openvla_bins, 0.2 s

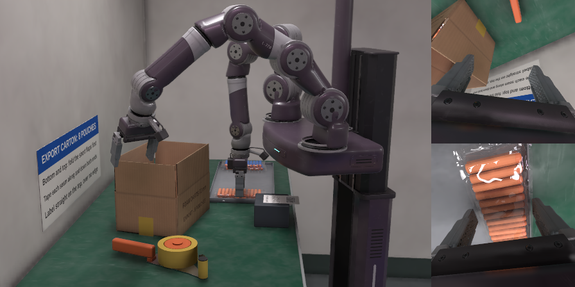R 89 165 1973, 0 97 23, -9 23 -97, 94. L -222 38 1456, -24 80 54, -82 14 -56, 94. Base. Camera 658, 0 -97 -23

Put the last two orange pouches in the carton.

128 131 133 128 128 128 255 128 128 128 128 128 128 255 128 128 128
